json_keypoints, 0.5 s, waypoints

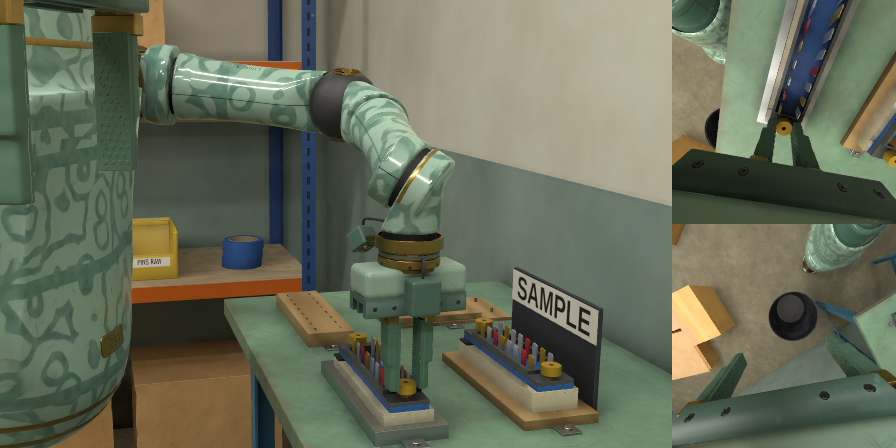R 341 -483 337, 0 0 -100, 0 100 0, 110. L 482 -22 63, 0 0 -100, 88 47 -1, 21. Base. Camera 528 -878 384, -14 97 -18, 99 14 1
{"right": {"points": [340.8, -482.6, 456.7, 340.8, -547.6, 336.7, 340.8, -417.6, 336.8]}, "left": {"points": [482.9, -21.5, 183.1, 500.5, -12.5, 63.0, 464.4, -31.6, 63.2]}, "base": [0.0, 0.0, 0.000]}

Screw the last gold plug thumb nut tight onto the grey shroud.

{"right": {"points": [340.6, -482.7, 456.8, 340.6, -547.7, 336.8, 340.7, -417.7, 336.8]}, "left": {"points": [482.0, -21.3, 184.3, 489.6, -28.7, 64.4, 474.2, -15.8, 64.3]}}
